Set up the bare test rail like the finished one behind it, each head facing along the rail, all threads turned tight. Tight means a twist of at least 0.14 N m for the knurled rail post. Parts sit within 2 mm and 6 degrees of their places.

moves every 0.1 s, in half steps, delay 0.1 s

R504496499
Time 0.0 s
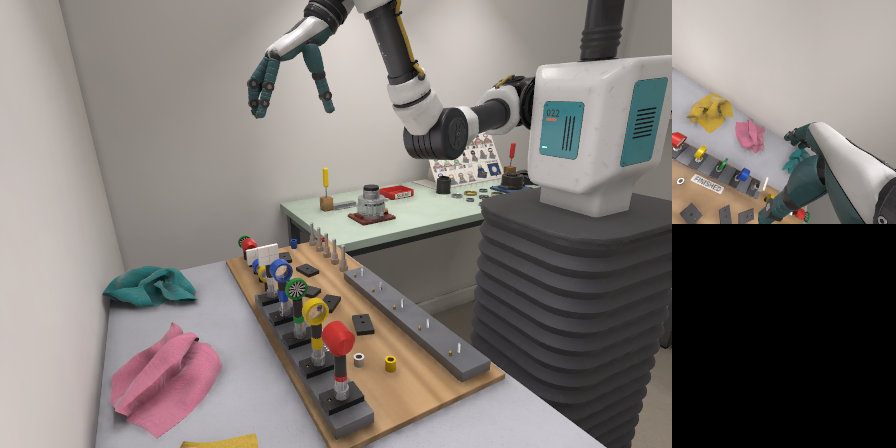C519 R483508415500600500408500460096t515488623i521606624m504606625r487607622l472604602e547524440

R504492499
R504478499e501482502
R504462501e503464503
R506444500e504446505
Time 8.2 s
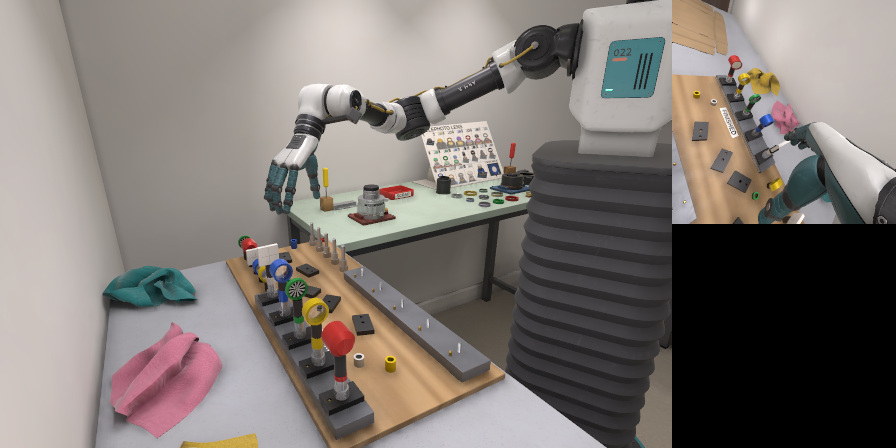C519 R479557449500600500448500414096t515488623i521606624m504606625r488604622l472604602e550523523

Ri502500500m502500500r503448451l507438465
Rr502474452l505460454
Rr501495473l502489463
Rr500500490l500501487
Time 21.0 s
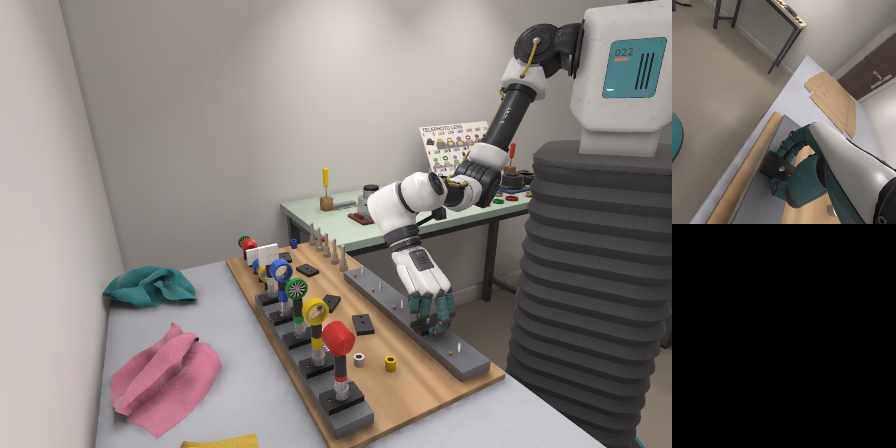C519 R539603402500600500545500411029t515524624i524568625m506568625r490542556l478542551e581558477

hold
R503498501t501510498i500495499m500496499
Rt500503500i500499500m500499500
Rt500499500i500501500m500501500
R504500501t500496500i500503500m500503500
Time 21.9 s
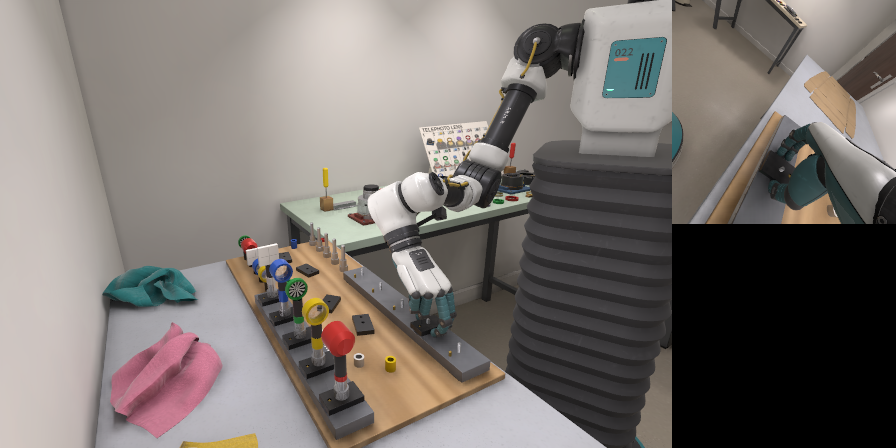C519 R539603402500600500545500411040t516518624i523574625m506574625r490543557l478542551e581558477

Rt499494500i500509500m500506500r500498506l501499506
Rt500502500i501505500l500499504
Ri501502500r500498503l501499504
Rt500508500i500497500m500498500r500500502l500500502
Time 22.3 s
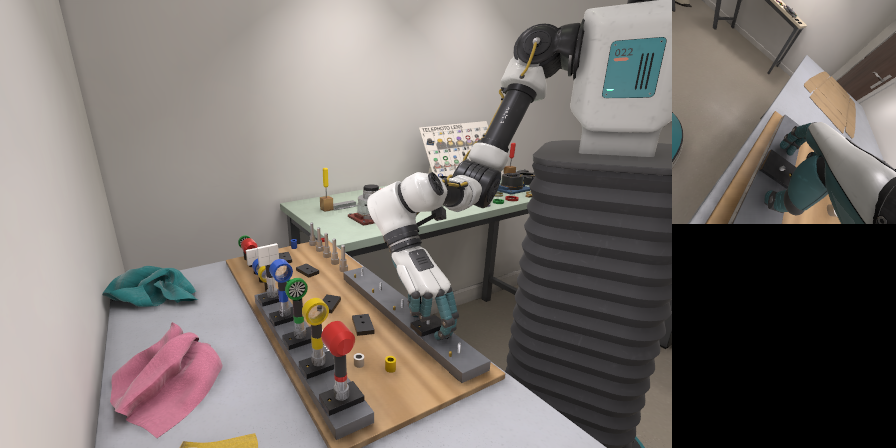C519 R539603402500600500545500411062t515507624i523586625m506583625r490541563l479539556e581558477

R504498501t500512499i499493500m500495500r500500499l500501499
R504496501t501516499i499491500m500492500r500500497l501500497
R502490499t501514498i500491500m500492499r500500497l501501497
R498474501500506500500t500506500i500493500m500496500r500500497l501501498
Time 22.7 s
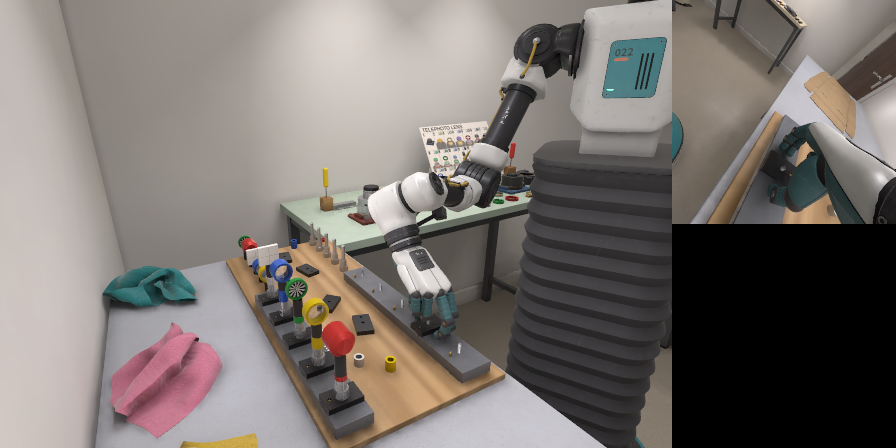C519 R539603402500600500545500411046t515519624i523582625m506579625r490540564l479539558e582558477

R492462503498516501500t499488501i501502500m500505501r500500502l500500502
R484466508500534500500r500500502l500500502
R472478512500554500500r500499503
R459488517500580500500t500496500i500502500r500500502l500500502
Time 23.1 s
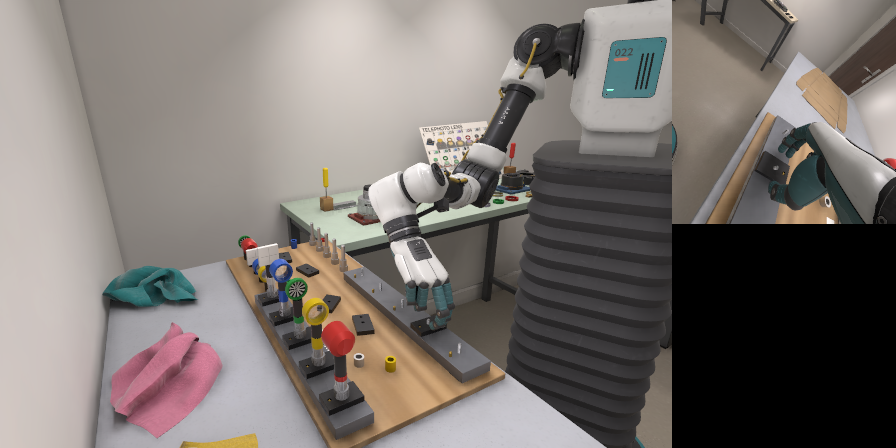C519 R537598403500600500535500406048t515516624i524579625m506580625r490540564l479540558e581559480

R450494520500598500500
R444496522501608502500
R442496521501614502500r500500501
R442498521501618502500
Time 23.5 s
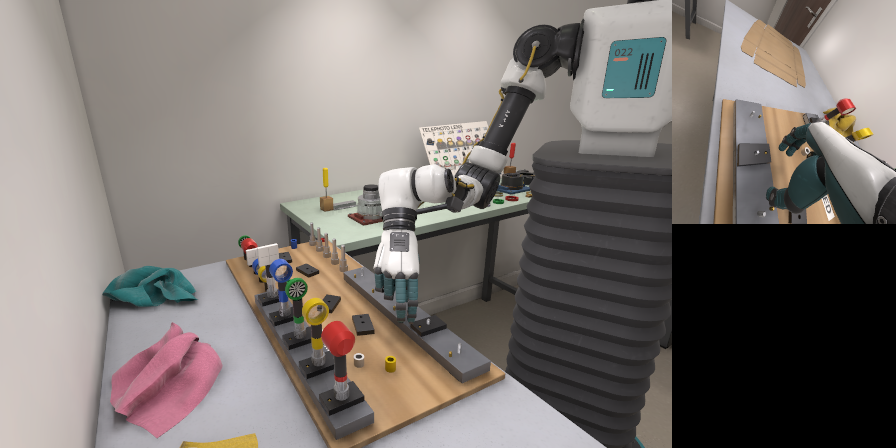C519 R529597406501600500483500401054t515512624i524581625m506581625r490540565l479540559e586562486

R442500521501616502500
R445512519501604502500
R451522517501592502500
R466528512501568502500
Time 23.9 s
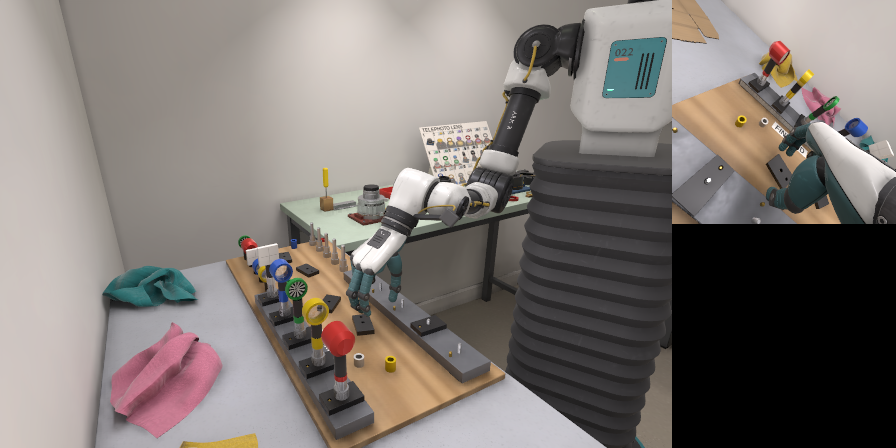C519 R515598411501600499413501450054t515512624i524581625m506581625r490540566l479540560e591563479

R477526508501548502500
R489516504503526501500
R497508503503514501500
hold
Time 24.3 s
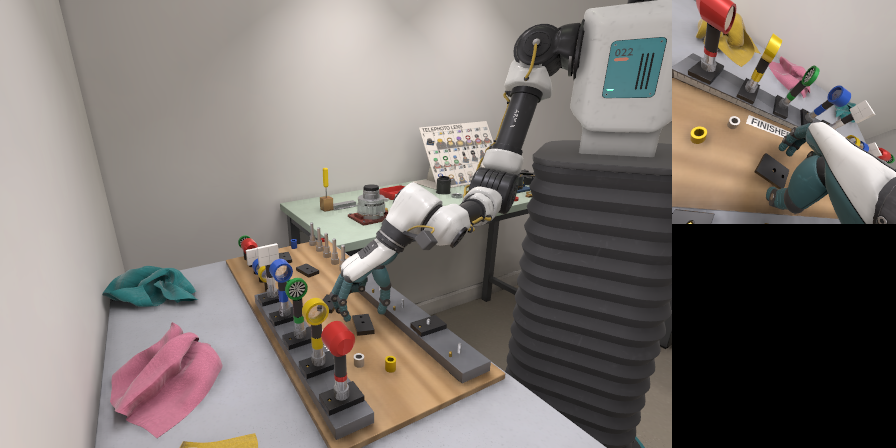C519 R509603413500600500401500484054t515512624i524581625m506581625r490540566l479540560e591561473

R503500501500502500500
hold
hold
hold
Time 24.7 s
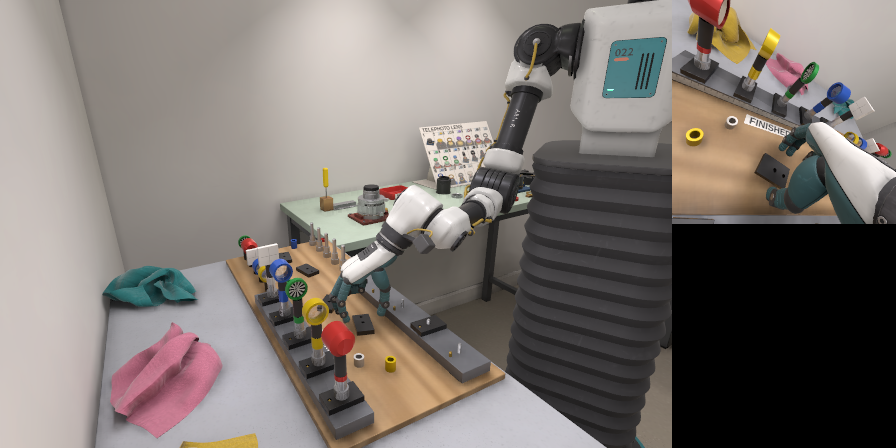C519 R509604413500600500401500487054t515512624i524581625m506581625r490540566l479540560e591561472

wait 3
R502500499t500505500i500495500m500495500
R500506500
R500516500500502500500t500505500i500495500m500495500
R501520502t500504500i500495500m500495500
R503518501t500504500i500495500m500495500
